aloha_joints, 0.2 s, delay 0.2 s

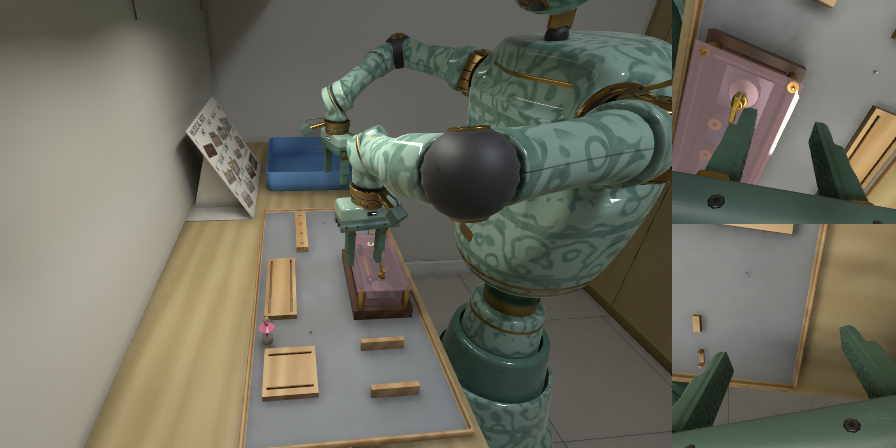R joints 112 68 -123 119 110 -84 54, 398 -334 139, 0 0 -100, 34 -94 0, 88. L joints 99 27 -107 115 111 -89 33, 391 82 139, 0 0 -100, 99 15 0, 44. Torso joints 340. Base. Camera 528 703 570, -11 -86 -49, -99 11 3
[1.734, 0.471, -1.862, 2.011, 1.944, -1.557, 0.583, 0.40, 1.963, 1.192, -2.145, 2.078, 1.928, -1.474, 0.942, 0.80, 0.340, 0.000, 0.000, 0.000]

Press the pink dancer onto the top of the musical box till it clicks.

[1.723, 0.487, -1.846, 1.699, 2.030, -1.566, 0.500, 0.40, 1.963, 1.192, -2.145, 2.078, 1.929, -1.475, 0.943, 0.80, 0.340, 0.000, 0.000, 0.000]
